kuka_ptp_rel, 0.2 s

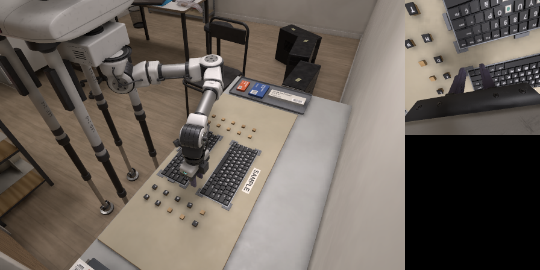R joints -31 93 91 113 88 88 106, 650 -194 60, -1 0 -100, 13 99 0, 32. Torso joints 620. Base. Camera 921 -640 807, -33 62 -71, 91 42 -5

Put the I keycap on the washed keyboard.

PTP_REL {A1 6.91, A2 0.06, A3 0.27, A4 -6.87, A5 0.03, A6 -0.02, A7 0.18}
